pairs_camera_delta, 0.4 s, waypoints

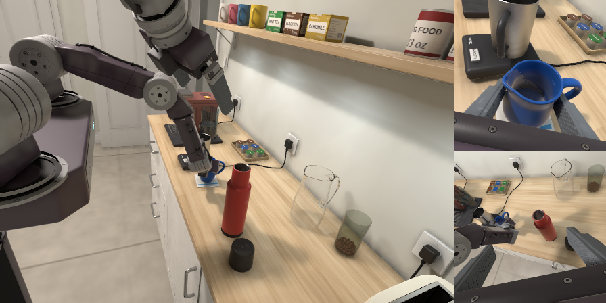R -45 -114 496, 24 40 89, 72 53 -44, 110. L -83 69 1106, 3 14 99, 99 15 -6, 71. Camera 647, 11 -88 -46

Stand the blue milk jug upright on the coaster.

R: position x=+0 y=+0 z=+0 rotation rx=+0.0 ry=+0.0 rz=-0.1 | L: position x=+0 y=+3 z=+1 rotation rx=-0.1 ry=+0.5 rz=+0.2 grip=-16
